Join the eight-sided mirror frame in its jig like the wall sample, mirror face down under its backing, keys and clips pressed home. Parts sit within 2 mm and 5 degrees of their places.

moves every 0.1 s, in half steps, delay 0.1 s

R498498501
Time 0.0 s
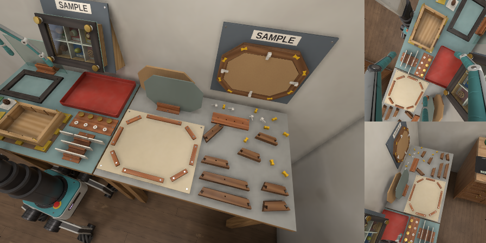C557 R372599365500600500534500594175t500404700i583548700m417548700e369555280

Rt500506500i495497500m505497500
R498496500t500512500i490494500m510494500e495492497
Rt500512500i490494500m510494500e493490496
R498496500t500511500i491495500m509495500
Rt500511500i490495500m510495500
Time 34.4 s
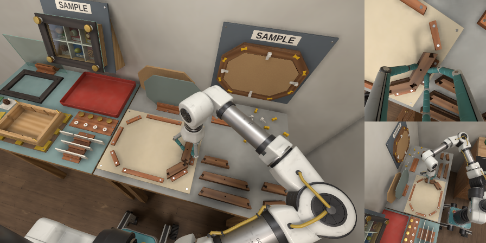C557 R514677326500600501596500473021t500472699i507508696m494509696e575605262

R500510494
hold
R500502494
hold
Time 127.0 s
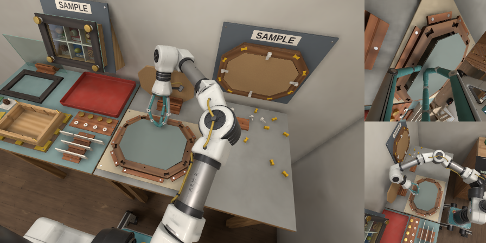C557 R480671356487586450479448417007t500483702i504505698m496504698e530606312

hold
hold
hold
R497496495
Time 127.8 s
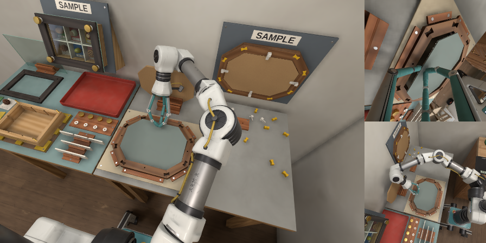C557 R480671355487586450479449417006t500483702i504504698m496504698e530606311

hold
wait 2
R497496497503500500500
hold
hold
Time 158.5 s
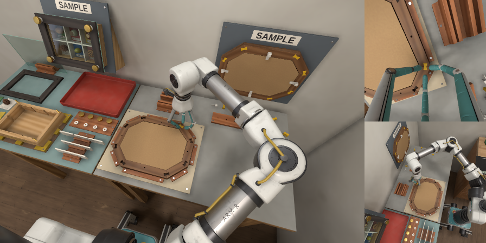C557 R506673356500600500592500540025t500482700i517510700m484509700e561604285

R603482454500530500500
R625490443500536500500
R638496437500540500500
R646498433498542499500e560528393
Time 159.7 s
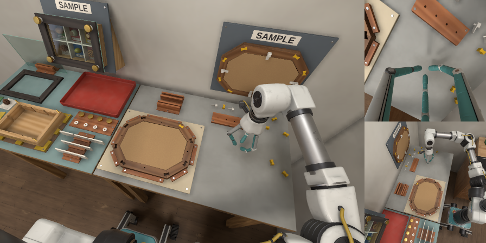C557 R568669329500600500598500480022t500482699i515509699m485509700e582614242

R641502436500542497500
R622516444500536497500
R600530454498530499500
R568536466498520499500
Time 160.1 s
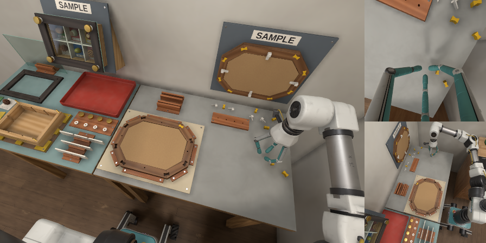C557 R591670319499600500591501458022t500483699i515509699m485509700e584619232

R541532480
R518520489
hold
R500502497501502498500
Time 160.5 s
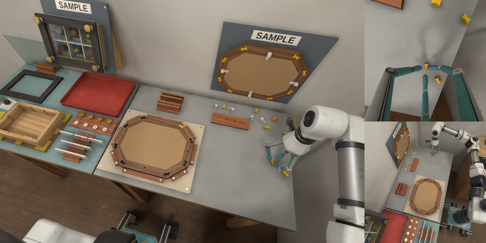C557 R601676315500600500587500451022t500483699i515509699m485509700e585622229

hold
hold
hold
R497508497
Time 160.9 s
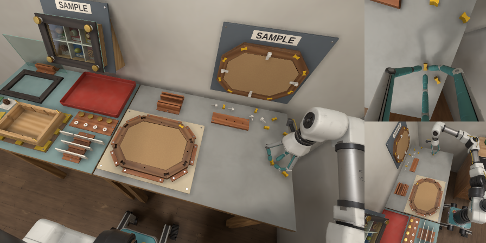C557 R601677315500600500587500450022t500483699i515509699m485509700e585623228

R498518499
R498526499
R498526499
R496518499
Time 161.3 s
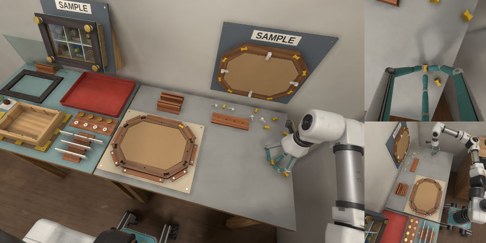C557 R601680315500600500587500450022t500483699i515509699m485509700e585623228

Re500494503
hold
hold
hold
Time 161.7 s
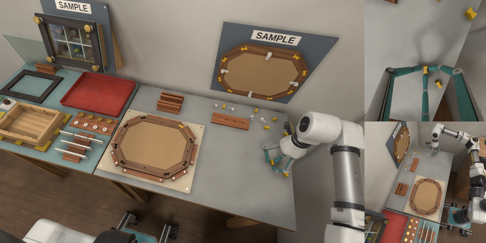C557 R601682315500600500587500450022t500483699i515509699m485509700e585624227

hold
R498496499t500502500i498499500m503498499
Rt500504500i496498500m505497499
Rt500504500m505497500
Rt500504500i496498500
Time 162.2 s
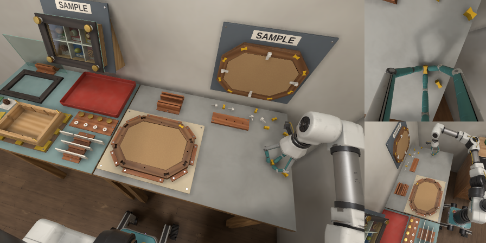C557 R601682315500600500587500450016t500485699i512507699m488507699e585623227

Rt500504500i497498500m503498500
Rt500504500i497498500m504497500
Rt500504500i496498500m504497500
Rt500501499i498499499m502499499
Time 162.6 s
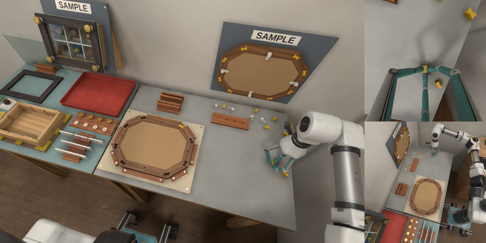C557 R601682315500600500587500450008t500489700i509506699m491505700e585623227

Rt500505498i493495497m507496497
Rt500510496i488492494m513493494
Rt500511496i486492494m514492494
hold
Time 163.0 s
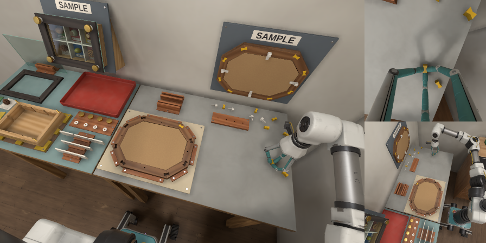C557 R601682315500600500587500450006t500490699i508505699m493504699e585623227

R494494498
R484484497500498500500
R467468498500494500500i487491494
R434446497500488500500
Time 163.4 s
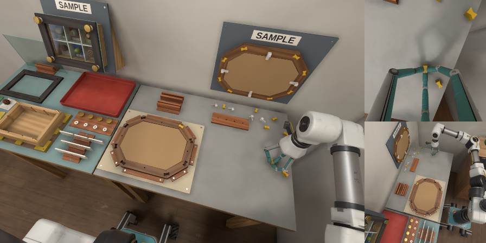C557 R600681315500600500587500450005t500491699i508505699m493504699e585623227

R402432495500482500500
R368438495500478500500
R346458492500474500500
R332478491500472500500
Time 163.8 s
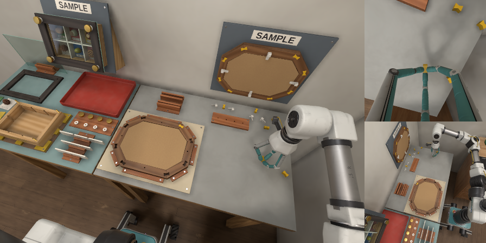C557 R585672315500600501591500459005t500491699i508505699m493504699e585622227

R326490491499470502500
R325494490499470502500
R325498490499470502500
R325498490499470502500
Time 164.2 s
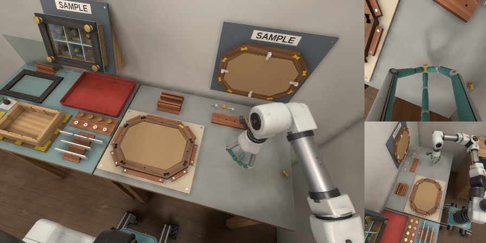C557 R558670314501600500597499474005t500491699i508505699m493504699e585620231

R325498490499470502500
R323498491499470502500e477436567
R323498491500470503500e470426575
R325496490500470503500
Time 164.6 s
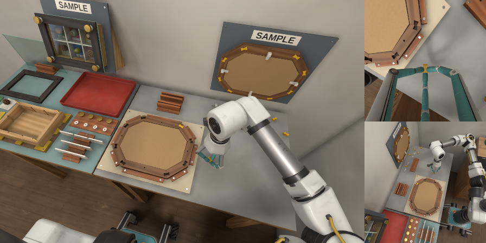C557 R530670313501600500600499491005t500491699i508505699m493504699e583615242

R326498488499470502500
R325498490499470502500e445442614
R325498490499470502500e432442620
R323498488500470503500e416444623
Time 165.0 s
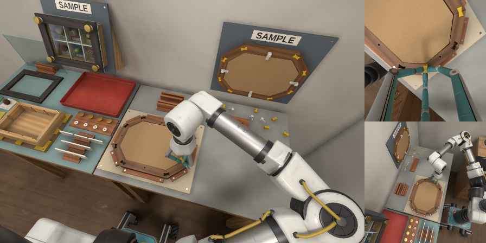C557 R503670312501600500600499507005t500491699i508505699m493504699e575602258

R325500490500470503500e406448622
R325500490500470503500e393454622
R328498490500470503500e381456614
R337498490500472503500
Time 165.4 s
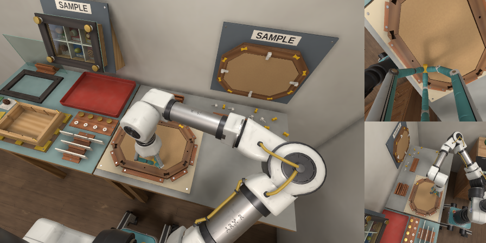C557 R475670311501600500597499524005t500491699i508505699m493504699e560592279

R356498490500474503500
R389500492500480503500
R423500495502486501500
R456498496
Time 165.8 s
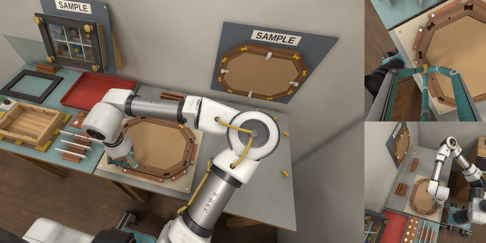C557 R453670310500600500593500537005t500491699i508505699m493504699e541587295

hold
hold
hold
hold
R484508510500498500500
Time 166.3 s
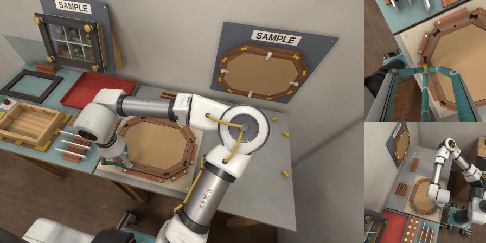C557 R449670310500600501592500539005t500491699i508505699m493504699e536586298

R472514518e477508520
R472518518e477508520
R481516510500498500500e485504511
R492512503e498508506
